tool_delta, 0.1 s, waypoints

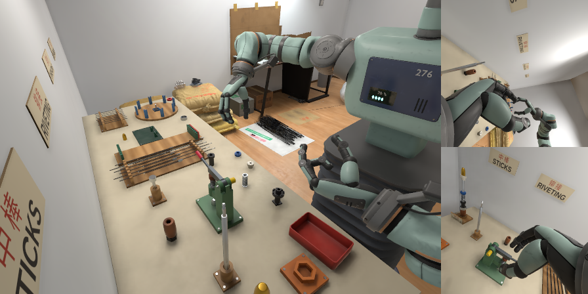R 38 276 587, 17 94 -29, -86 0 -51, 36, tips 13 14 105, 18 63 106, 4 63 105. L 161 217 338, -7 -46 89, 92 -36 -12, 25, tips 13 -13 105, 13 -64 105, 5 -36 62. Camera 578, -2 53 85, 100 4 0

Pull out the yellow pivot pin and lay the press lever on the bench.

R498504504500500500495t500504500i500496500m500498500 L497500516478510483492t499497499i500505500m500500501
